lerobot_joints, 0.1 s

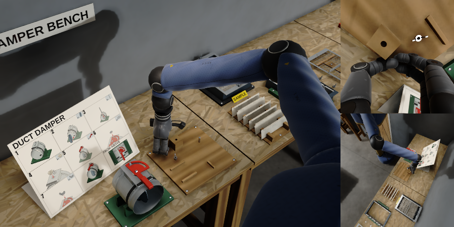R joints 86 56 -115 74 -62 5 -7, 793 -624 916, 0 0 -100, -44 90 0, 0, tips 0 -9 157, 15 6 160, -15 6 159. Torso joints 908. Base. Camera 135 191 2086, 44 -58 -68, -79 -61 0
{"j1.pos": 85.9, "j2.pos": 56.0, "j3.pos": -114.6, "j4.pos": 73.5, "j5.pos": -62.2, "j6.pos": 4.9, "j7.pos": -6.6, "grip.pos": 0, "thumb_x.pos": 0.0, "thumb_y.pos": -8.9, "thumb_z.pos": 157.5, "index_x.pos": 15.2, "index_y.pos": 5.7, "index_z.pos": 159.5, "middle_x.pos": -15.2, "middle_y.pos": 5.6, "middle_z.pos": 159.4, "t1.pos": 907.5, "forward.pos": 0.0, "left.pos": 0.0, "turn_left.pos": 0.0}

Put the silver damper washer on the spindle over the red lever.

{"j1.pos": 86.0, "j2.pos": 56.1, "j3.pos": -114.6, "j4.pos": 73.7, "j5.pos": -62.3, "j6.pos": 4.8, "j7.pos": -6.5, "grip.pos": 0, "thumb_x.pos": 0.0, "thumb_y.pos": -11.4, "thumb_z.pos": 157.0, "index_x.pos": 15.2, "index_y.pos": 8.7, "index_z.pos": 159.1, "middle_x.pos": -15.2, "middle_y.pos": 8.6, "middle_z.pos": 158.9, "t1.pos": 907.5, "forward.pos": 0.0, "left.pos": 0.0, "turn_left.pos": 0.0}
